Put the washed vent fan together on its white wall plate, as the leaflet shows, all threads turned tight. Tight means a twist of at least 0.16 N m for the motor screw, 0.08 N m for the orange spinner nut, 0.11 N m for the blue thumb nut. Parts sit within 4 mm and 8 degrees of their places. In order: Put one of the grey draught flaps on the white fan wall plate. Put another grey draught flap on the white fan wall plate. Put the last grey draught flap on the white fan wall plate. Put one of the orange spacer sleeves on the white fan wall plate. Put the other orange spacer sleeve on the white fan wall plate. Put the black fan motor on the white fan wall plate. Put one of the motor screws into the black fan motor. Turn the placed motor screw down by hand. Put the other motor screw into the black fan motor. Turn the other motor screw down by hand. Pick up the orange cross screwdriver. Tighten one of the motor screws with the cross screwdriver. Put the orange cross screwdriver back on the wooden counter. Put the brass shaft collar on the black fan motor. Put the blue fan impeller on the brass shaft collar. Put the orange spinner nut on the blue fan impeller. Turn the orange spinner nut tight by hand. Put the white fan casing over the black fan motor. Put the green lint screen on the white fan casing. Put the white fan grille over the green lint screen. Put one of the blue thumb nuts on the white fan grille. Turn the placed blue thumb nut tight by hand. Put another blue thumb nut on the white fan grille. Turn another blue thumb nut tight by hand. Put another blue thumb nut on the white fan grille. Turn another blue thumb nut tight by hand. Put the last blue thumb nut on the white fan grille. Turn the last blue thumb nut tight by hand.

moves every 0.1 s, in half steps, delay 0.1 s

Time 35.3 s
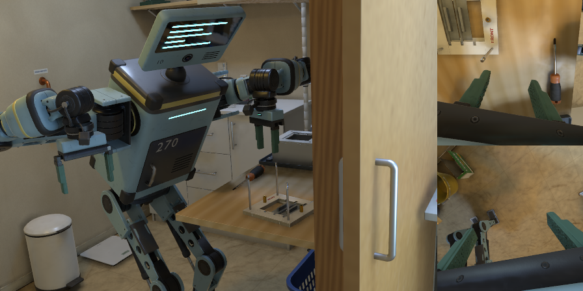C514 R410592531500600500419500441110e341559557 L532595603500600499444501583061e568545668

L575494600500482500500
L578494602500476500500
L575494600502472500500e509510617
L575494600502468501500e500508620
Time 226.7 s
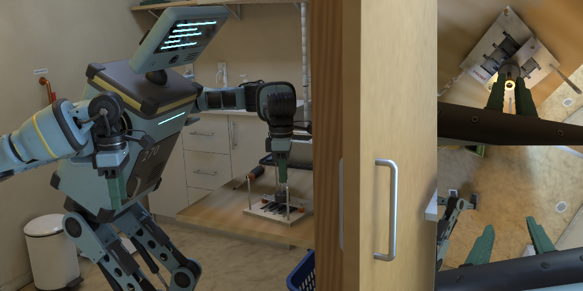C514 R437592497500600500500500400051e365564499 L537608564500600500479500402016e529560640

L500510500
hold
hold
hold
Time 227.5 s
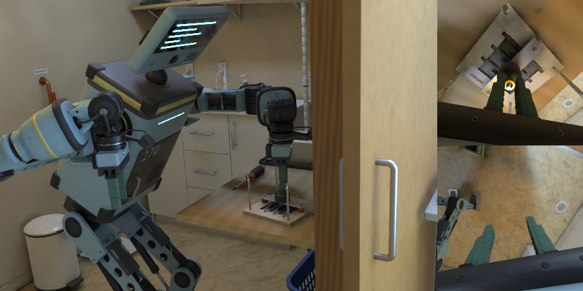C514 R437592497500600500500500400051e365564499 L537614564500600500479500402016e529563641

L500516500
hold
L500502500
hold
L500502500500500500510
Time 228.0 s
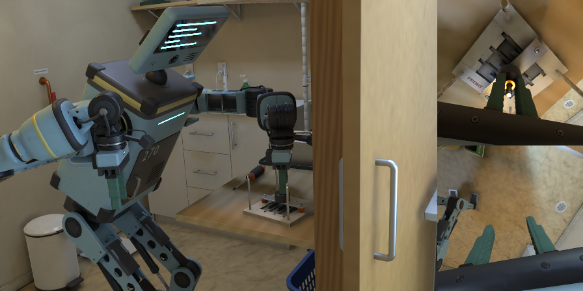C514 R437592497500600500500500400051e365564499 L537616564500600500479500402016e529565641

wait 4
L500500500
hold
hold
L500488500
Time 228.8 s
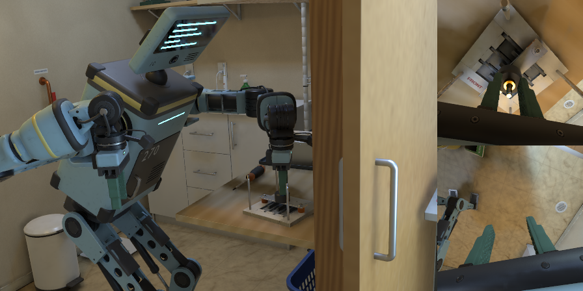C514 R437592497500600500500500400051e365564499 L537617564500600500479500402026e529565641

L497474503500500500540
L482448511500500500540
L465430523500500500540
L441432542500500500538e519456541
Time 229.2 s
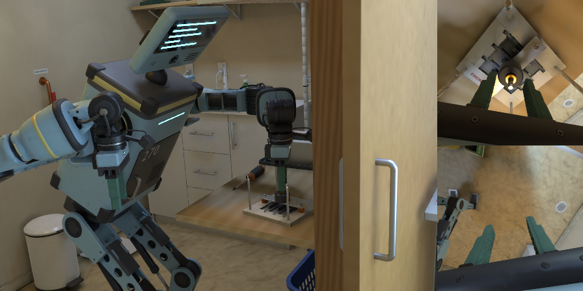C514 R437592497500600500500500400051e365564499 L535609565500600499479499402057e531560643

Re500504500 L425448561e524464554
L439462584500496502500e531478573
L467476604502492501500e534496586
L498478614502486501500e533492605
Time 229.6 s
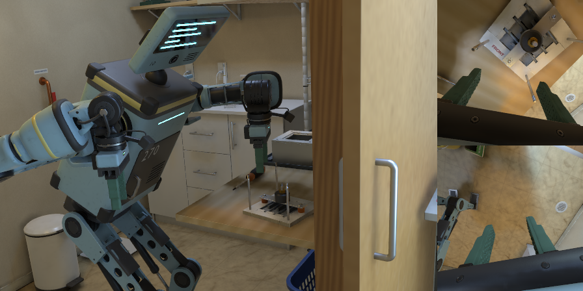C514 R437592497500600500500500400051e365564499 L522598580500600499480499402088e537554658

L522490618502482501500e528502609
L540490616500478502500e521504614
Re498496500 L548496614500476502500e513506614
L551496611500474502500e503502615
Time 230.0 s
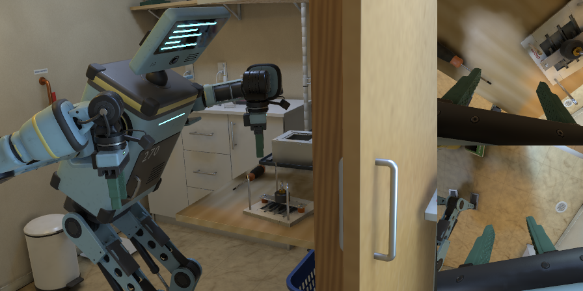C514 R437592497500600500500500400051e365565498 L526596601501600499492499400088e541555676

L552496608502472501500
L555500610502470501500
L554496608500470500500
L552496608500470500500
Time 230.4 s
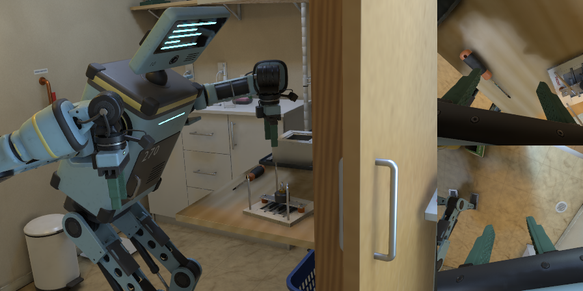C514 R437592497500600500500500400051e365564499 L537595625500600500512500401088e540556701

L552496608502468500500
L554496608502468500500e464502586
L554496608502468500500e459502583
L552496608500470500500e457504575
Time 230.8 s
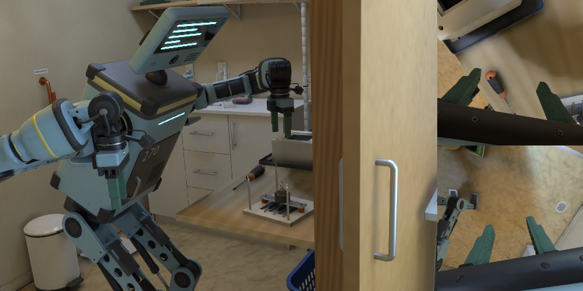C514 R437592497500600500500500400051e365564499 L550594651500600500538500407088e531558726

L552498608500470500500
L552500606502470500500
L552504606502470501500
L554508608500472500500
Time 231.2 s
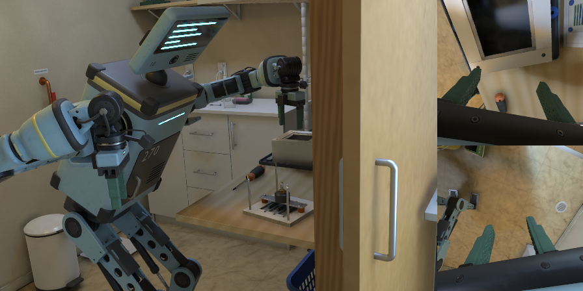C514 R437592497500600500500500400051e365564499 L560594671500600500555500417088e524560737

L554512606500476500500
L552520606502478500500
L552528604502478500500
L551540601501482498500e479506522
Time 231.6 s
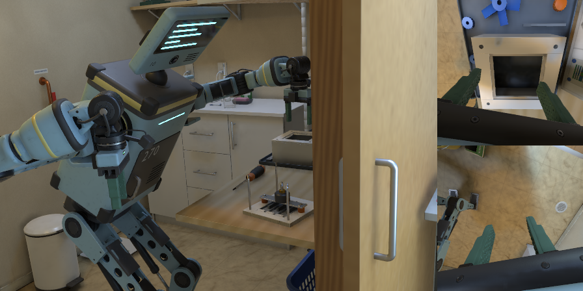C514 R437592497500600500500500400051e365564499 L572596694499600499570500428088e517562745

L544554592501486498500e482506517
L536570577e488512511
L527580559e492514508
L517576535
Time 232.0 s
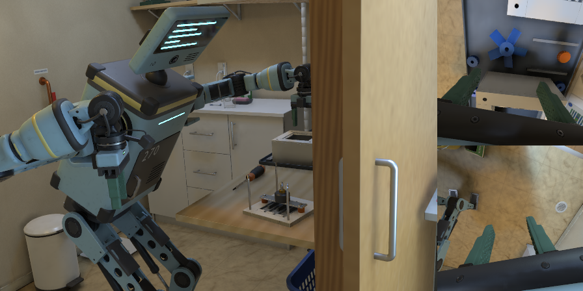C514 R437592497500600500500500400051e365564499 L581607714500600500577500437088e513564749

L510562514
L503536503500500500500
L500512500
hold
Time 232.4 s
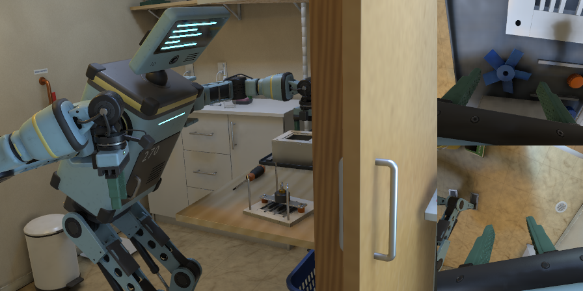C514 R437592497500600500500500400051e365564499 L584621719500600500577500436088e513566749

hold
hold
L500518500
L500536500500502500500
L500542500
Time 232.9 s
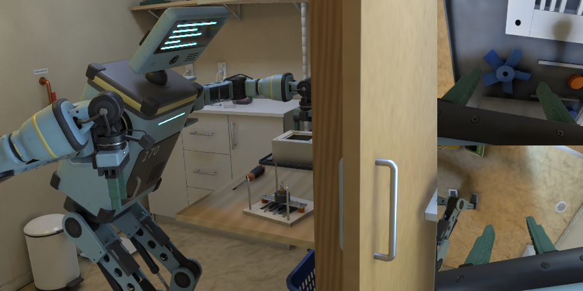C514 R437592497500600500500500400051e365564498 L584622719500600500577500436088e513567749

L500536498
L500522500
L498508500
hold
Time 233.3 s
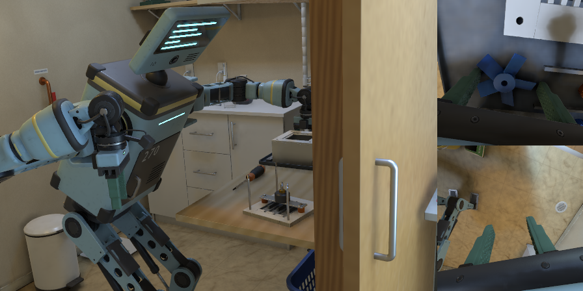C514 R437592497500600500500500400051e365564498 L584629719500600500577500436088e513568749

L500500500500500500460
L500500500500500500460
L500500500500500500460
L500500500500500500460
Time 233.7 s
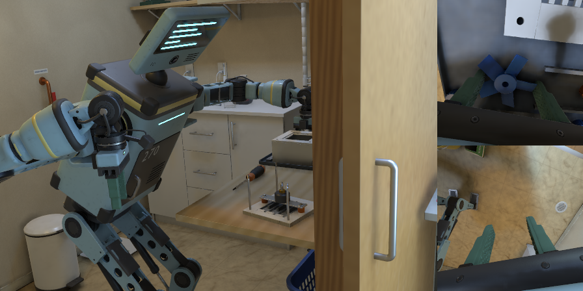C514 R437592497500600500500500400051e365564498 L584629719500600500577500436074e513568749

L500500500500500500460
L500500500500500500460
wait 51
L500490500
L500474498
L499442496
L500410492
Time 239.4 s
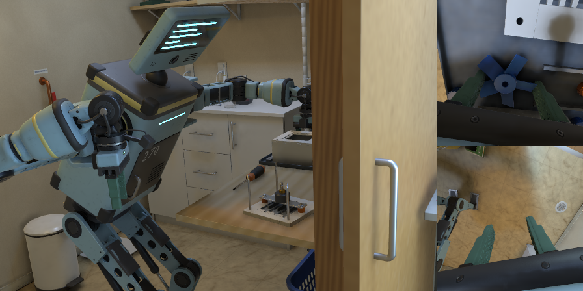C514 R437592497500600500500500400051e365564498 L584627719500600500577500436074e513568749

L495390481
L492384469
L486386452500506500500
Re500502500 L481396435500512500500e525468475
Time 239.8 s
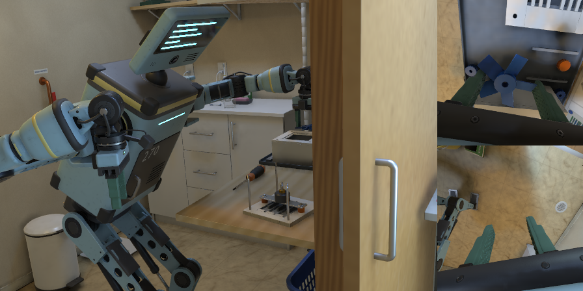C514 R437592497500600500500500400051e365564498 L583605715500600500577500436074e514564748

L474412416500518502500
L471426402500522502500
L467446395500526500500
L465460387500528500500e532474457
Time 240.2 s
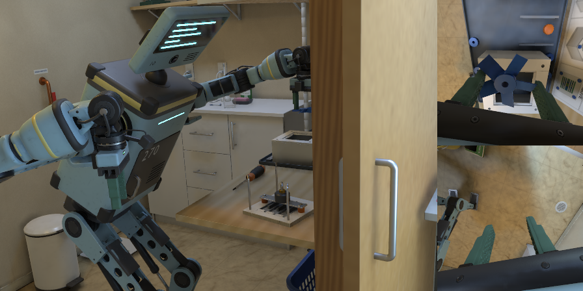C514 R437592497500600500500500400051e365564498 L577585698500600500568500427074e520558742

L463474381500530502500e531466453
L463484379499530502500e530462449
L462496382498530500500e529466445
L461502380498532500500
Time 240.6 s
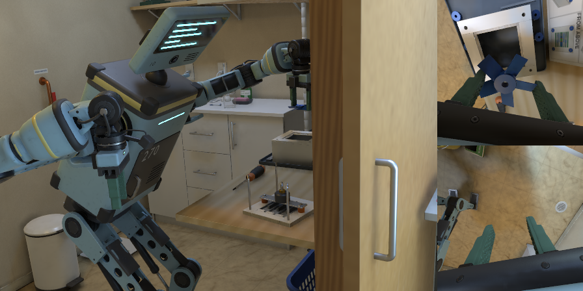C514 R437592497500600500500500400051e365565498 L568579670500600500548500413074e528550728

L463508379498534500500
L462508377498534500500
L463512379500534500500
L463510379500532500500e526484409
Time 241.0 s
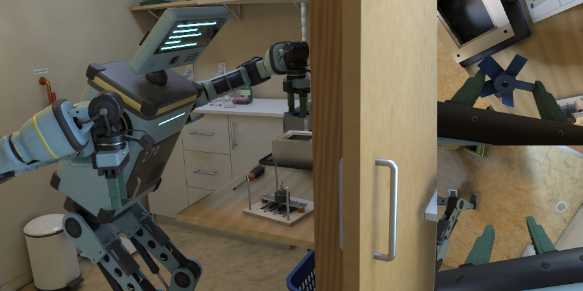C514 R437592497500600500500500400051e365565498 L560581644500600500525500403074e536548711

L463512379498530500500
L461512380498530500500
L461516380500528500500
L463516379500526498500
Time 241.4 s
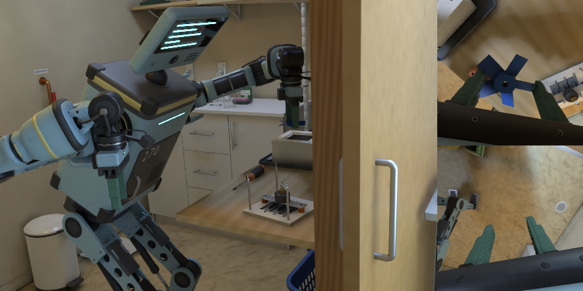C514 R437592497500600500500500400051e365565498 L553583622499600500505500400074e539546695

L463518381498522499500
L464522385498520500500e490504395
L468530401500514500500e485504409
L476536422500508498500
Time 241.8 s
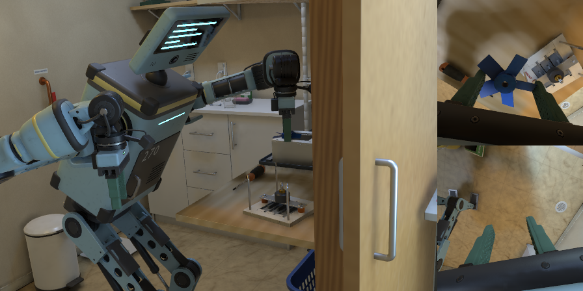C514 R437592497500600500500500400051e365565498 L545587596499600500488500401074e539547672

L487526458
L497508488
L500498502498500500500
L500498502
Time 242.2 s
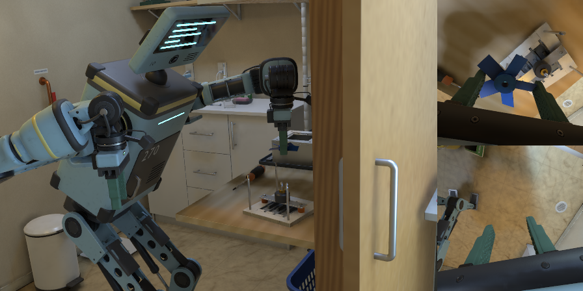C514 R437592497500600500500500400051e365564498 L541592585500600500484500401074e537548662

L500500500
B500500499
B501500497
B501500495
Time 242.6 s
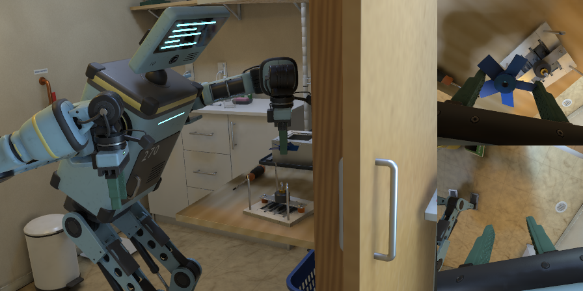C514 R437592497500600500500500400051e365564499 L541592585500600500484500401074e537548662

B501500492
B502500490
B503500487
B503499486
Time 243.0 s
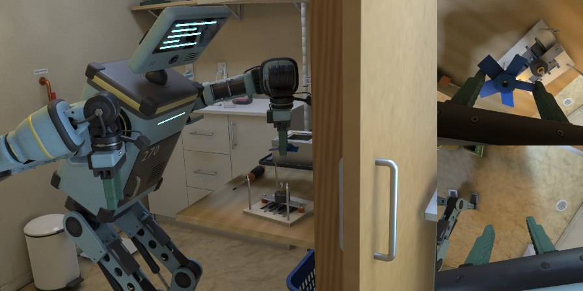C514 R434592497500600500498500400051e362564499 L540592583500600500482500402074e538548659

B503499484
B503500483
B503500483
B504500483
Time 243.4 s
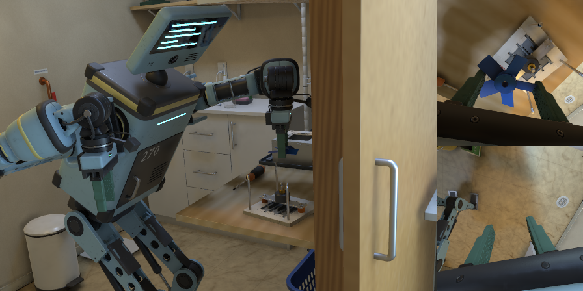C514 R429592495500600500493500400051e357564501 L539592576500600500477500403074e540548653

B504500484
B503500485
B502499487
B502499488
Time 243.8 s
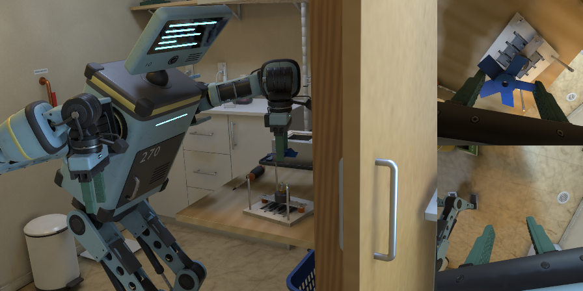C514 R423592494500600500488500401051e351564504 L537592569500600500472500404074e543548645

B502500490
B502500492
B501500495
hold
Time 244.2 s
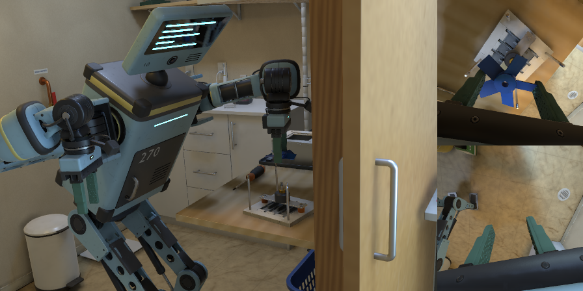C514 R420592494500600500485500401051e349564505 L536592565500600500470500405074e543548642

B501500497
B501500493
B502500491
B501500494
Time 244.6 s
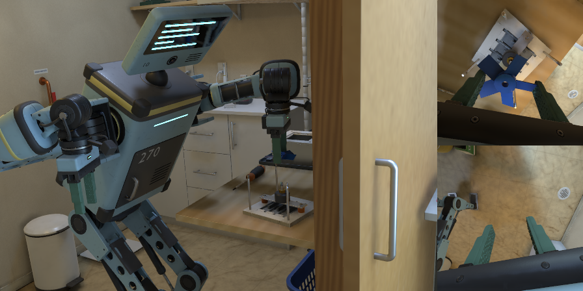C514 R419592494500600500484500401051e348564506 L536592564500600500469500405074e544548640

hold
hold
hold
hold
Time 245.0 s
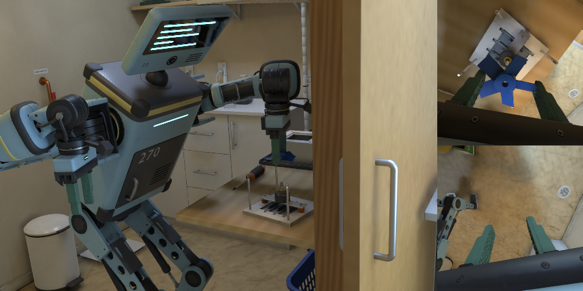C514 R417592493500600500483500401051e347564507 L535592562500600500468500405074e544548638

hold
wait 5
L500534500
L500568498
L500576498
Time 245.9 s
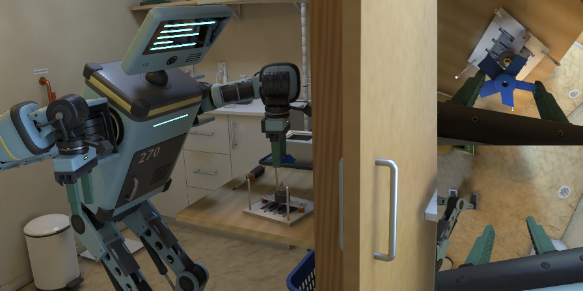C514 R417592493500600500483500401051e347564507 L535599562500600500468500405074e545552639

L502558500
L500532500
hold
hold
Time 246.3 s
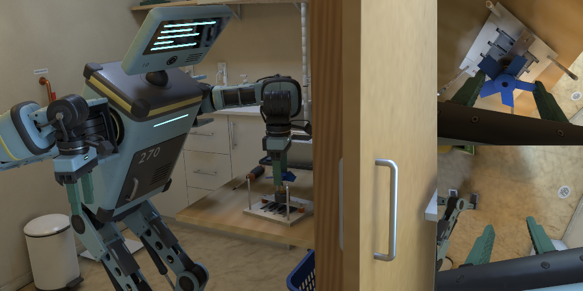C514 R417592493500600500483500401051e347564507 L535607562500600500468500405074e545556639

L500500500
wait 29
L502502500
L502504501
L502506501
L500506500
L500506500
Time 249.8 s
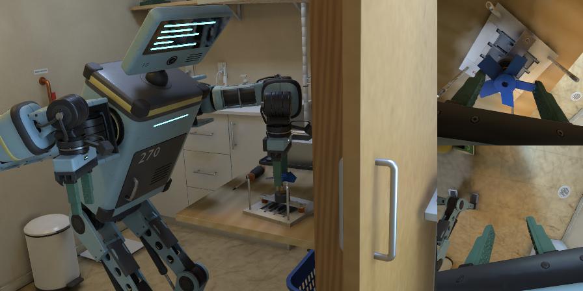C514 R417592493500600500483500401051e347564507 L536607562500600500468500405074e546557639

L500506500
L500508500
L500508500
hold
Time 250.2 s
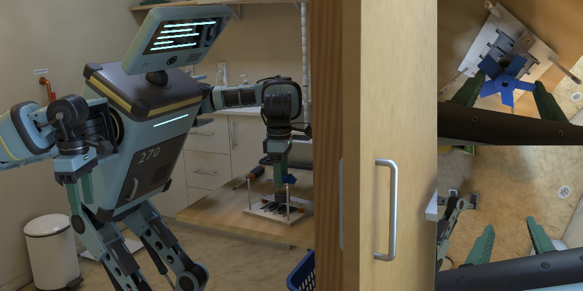C514 R417592493500600500483500401051e347564507 L536609562500600500468500405074e546558639

L500502500
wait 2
L500500500
L500510500
L500520500
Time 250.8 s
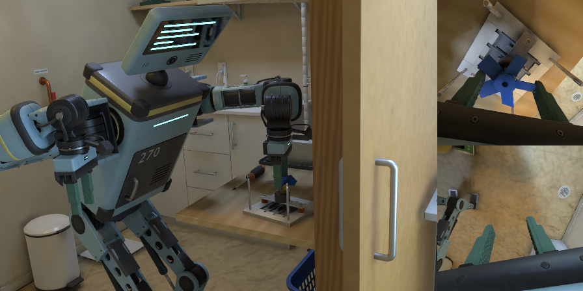C514 R417592493500600500483500401051e347564507 L536610562500600500468500405074e546558639

L500524500
L500520500
L500514500
hold
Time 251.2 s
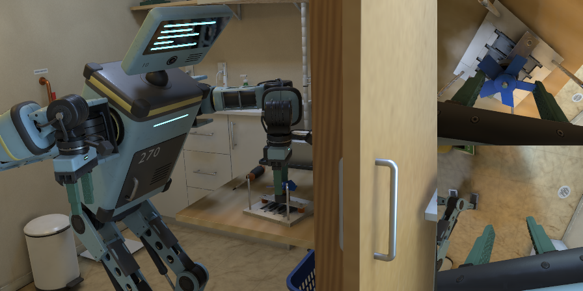C514 R417592493500600500483500401051e347564507 L536614562500600500468500405074e546560639

hold
L500500500500502500511
hold
L500500500500500500500
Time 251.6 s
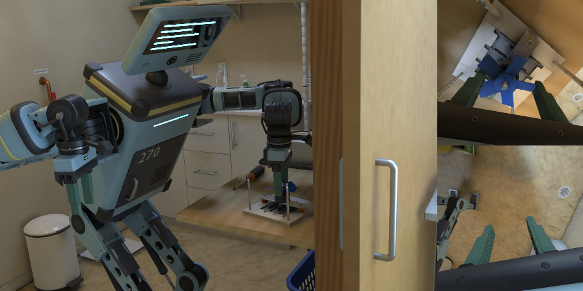C514 R417592493500600500483500401051e347564507 L536615562500600500467500406080e546560639

hold
hold
hold
L500484500
L498462500
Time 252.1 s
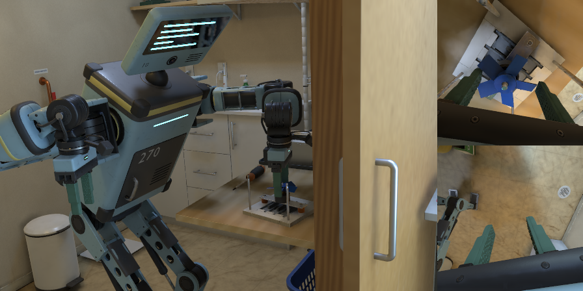C514 R417592493500600500483500401051e347564507 L536614562500600500467500406085e546560639

L489434507
L477418514500500500460
L448422532500500500460
L429440553500500500460e505458530
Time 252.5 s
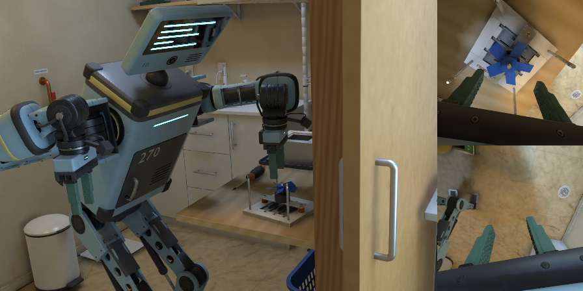C514 R417592493500600500483500401051e347564507 L530598566500600500467500406065e546552641

L440460579500496500468
L468474601500492502500
L508486612500486502500
L540494609502480501500
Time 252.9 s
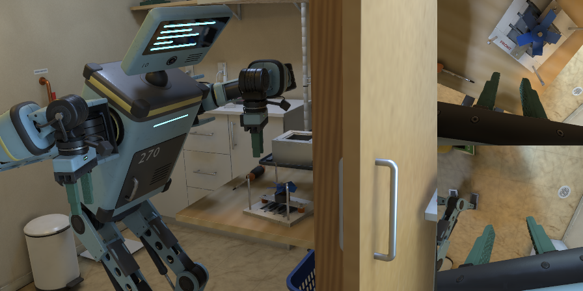C514 R417592493500600500483500401051e347564507 L522592583500600499471499404033e549548652

L560498604502474501500
L568500602502472501500e508506620
L573502599500470502500
L575502599500466500500
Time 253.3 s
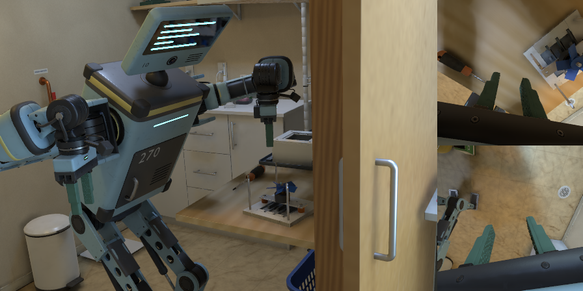C514 R417592493500600500483500401051e347564507 L535591605500600500489500401033e553549676

L574502597502464500500
L575500599502464500500
L574500597502462500500e472508594
L574500597502462500500
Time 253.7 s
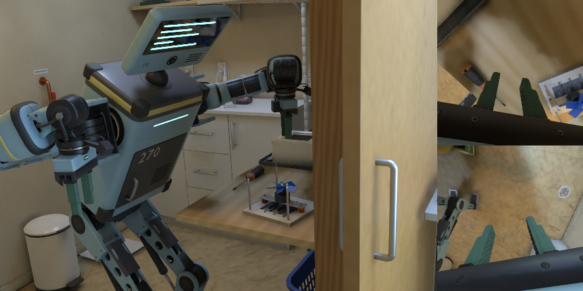C514 R417592493500600500483500401051e347564507 L551592626500600500516500401033e550553699

L574500597500462500500
L572500597500462500500
L575500599502460500500
L574502597502462500500
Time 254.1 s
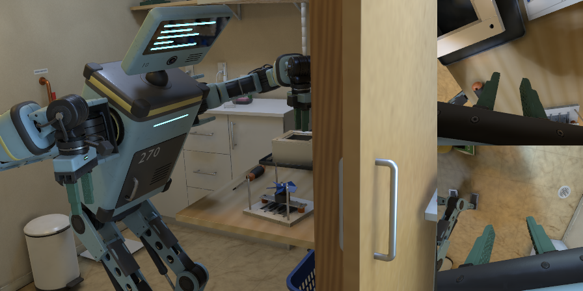C514 R417592493500600500483500401051e347564507 L569591649499600500547500412033e541557719

L574504597501462498500
L574506595501464498500
L574510595502468500500e478504526
L574516595500470500500e485502520
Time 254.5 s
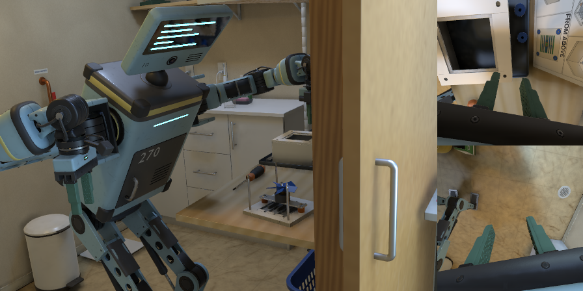C514 R417592493500600500483500401051e347564507 L583593667500600500566500425033e537559725

L573522593500472498500e487506516
L573532593501474498500e496508507
L568546588502478500500e500508500
L564558581502482500500
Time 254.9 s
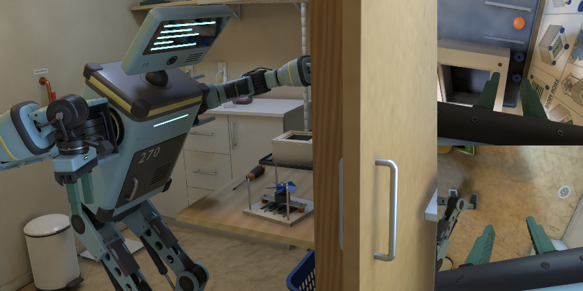C514 R417592493500600500483500401051e347564507 L598598687499600500580500440033e535560728

L552572567501490498500
L539580548
L524578529
L511564512
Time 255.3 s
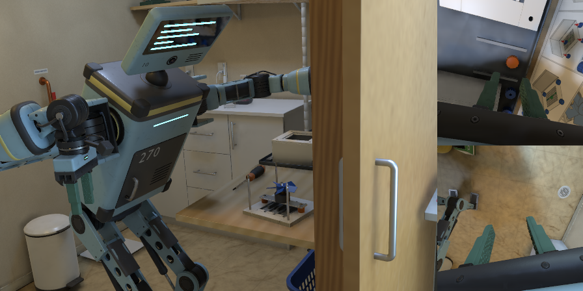C514 R417592493500600500483500401051e347564507 L608616701499600500584500446033e536564727

L505538503
hold
hold
hold
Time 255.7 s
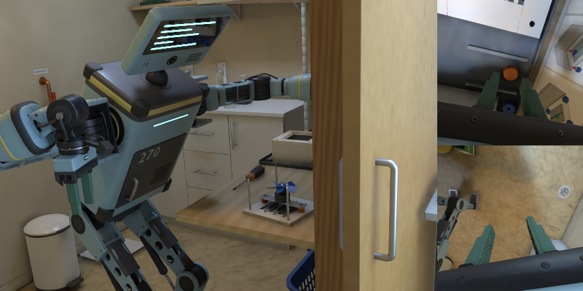C514 R417592493500600500483500401051e347564507 L609620701500600500584500445033e536565727

hold
L500516498
L500534498
L500540500
L500534500
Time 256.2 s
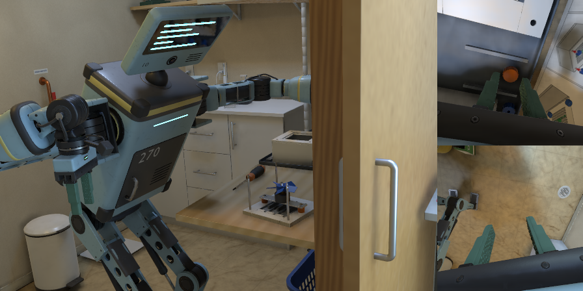C514 R417592493500600500483500401051e347564507 L609624701500600500584500445033e536566727

L498520500
hold
hold
L500498500500500500467
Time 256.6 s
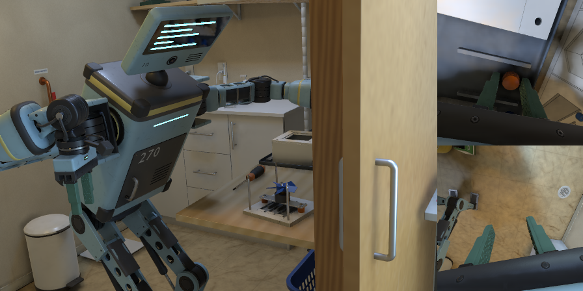C514 R417592493500600500483500401051e347564507 L609629701500600500584500445033e536567727

hold
hold
hold
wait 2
L500492500
